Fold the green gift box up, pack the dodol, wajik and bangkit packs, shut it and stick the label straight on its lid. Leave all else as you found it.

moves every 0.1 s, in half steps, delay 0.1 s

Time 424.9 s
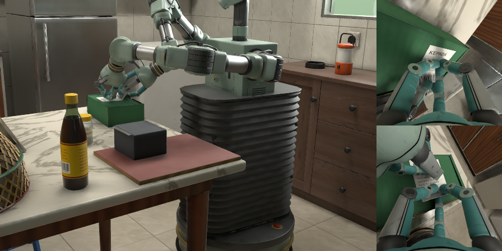C516 R437591677418557508513505599009t500487646i510506645m489506646e473506719 L425594669469580552405469491000t500508646i505497646m493496647e509551616

R515492510m495503501 Li497500499
R524492516
R531490521i500501500 Lt500497499
R534488522 Li499501499
R534488522m502504499 Lm506502497
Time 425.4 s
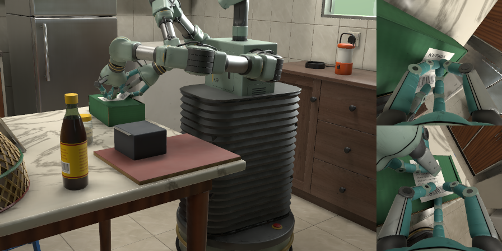C516 R440590679418557508513505599020t500483646i515508646m481507648e474505720 L425594669469580552405470491000t500508646i504496645m492496647e509551616

R533486520m504503499
R530474519m506503498 Lt500498498m505502497
R526462517m507503498 Li500502499
R517466513m509503497 Li501502499
Rm509504497
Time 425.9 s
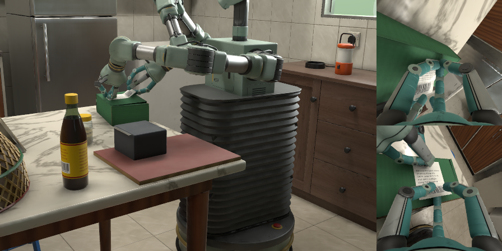C516 R446586682418557508513505599021t500483646i514509646m479507648e477501722 L425593669469580552405470491000t500508646i503496645m491496647e509550616

Li502501500
Rm504501499 Lm505502498
Rm499498501 Li502501500
hold
Lt500498499
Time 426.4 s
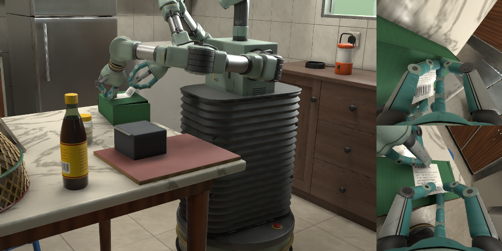C516 R447584683418557508513505599017t500483646i514509646m487510646e478499723 L425593669469580551405470491000t500508645i503496644m491497647e509551616

hold
R498498501
hold
hold
Rm499500500 Lm505501498
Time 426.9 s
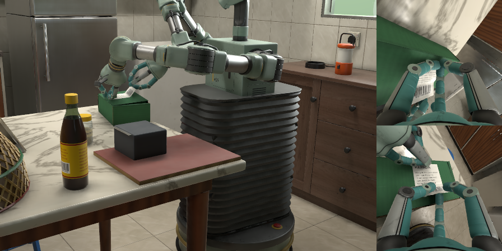C516 R447584683418557508513505599017t500483646i514509646m486509646e478499723 L425593669469580551405470491000t500509646i503496644m491497647e509551616

Li503501501m504501498
hold
R501500502500500493500 Li503501500
R499502503499500482500 Lt500498499
R500504504499498471500
R499506505496498463500
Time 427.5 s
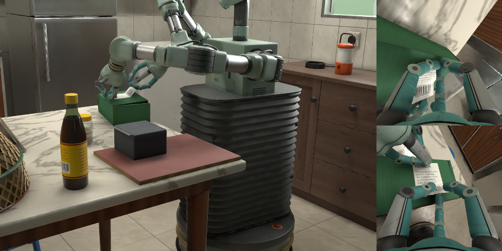C516 R447584683421560508513504599018t500483646i514509646m485509646e476499725 L425593669469580551405470491000t500509646i503496644m490497647e509551616

R499508505496498458500 Li504501501
R496508505497498455500
R496508505497496455500
R495510503497496455500
R495510503497498455500
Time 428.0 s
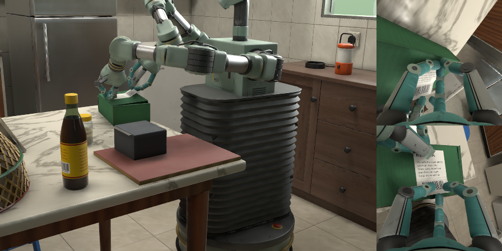C516 R447587684444582505513502599018t500483646i514509646m485509646e463503738 L425593669469580551405470491000t500509646i503496644m490497647e509551616

R494510501497498455500
R494510501497498455500m501499500 Lm503501498
R493510500497498455500
R493512500497498455500
R493514500498498457500 Lt500499499
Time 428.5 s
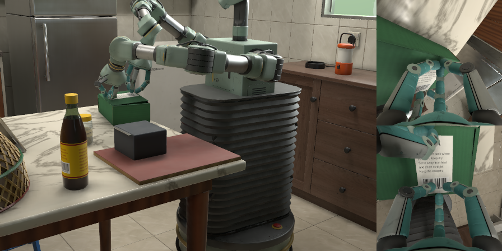C516 R447590684475597502511501599018t500483646i514509646m485508647e451511749 L425593669469580551405470491000t500509646i503496644m490497647e509551616

R494518501500498461500
R496520500503500466500
R497516499505500474500t500491500i508504500m492505500
R500508500504500484500t500489500 Lt500498499
R503502501503500489500t500488500
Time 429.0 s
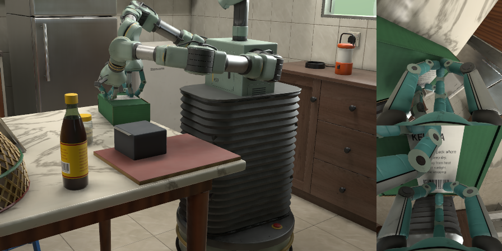C516 R446594684505600502510497599019t500483646i515509646m485509646e444521751 L425594669470580551405470491000t500509645i503496644m490497646e509551616

R504502500504500491500t500490501i507504501
R503502501505500492500
R503502501505500492500t500495502i505504502
R504502502505500492500t500499501i499500500m503498499
R504502502505500492500t500505499i492496498m509495497
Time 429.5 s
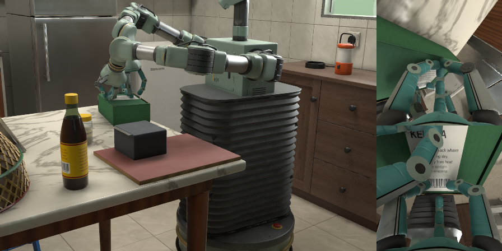C516 R446594683512599505510494599036t500473645i522512646m478513646e443523750 L425594669470580551405470491000t500509645i503496644m490497646e509551616

Rt500510496i486492494m514492493
R503504501t500510496i487493494m512493494
R503502501502500499500t500497503i507504503m493504503
Rt500493504
Ri512507505m488507505
